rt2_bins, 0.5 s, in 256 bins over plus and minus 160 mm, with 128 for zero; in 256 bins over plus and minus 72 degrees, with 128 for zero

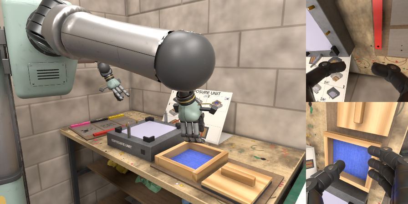R 500 -270 200, 43 9 -90, -80 -42 -43, 38, tips 0 -29 145, 23 26 146, 0 26 146, -23 26 146. L 497 452 202, 34 -31 -89, 10 95 -29, 38, tips 0 32 130, 23 -100 131, 0 -24 130, -23 -100 131. Base. Camera -4 -828 477, 49 85 -21, 87 -50 -2

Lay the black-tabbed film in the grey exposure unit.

0 112 165 55 141 139 115 180 128 128 128 128 128 128 128 128 128 128 128 128 106 213 101 137 147 140 185 128 126 127 128 127 127 128 127 128 128 127 127 128 128 128
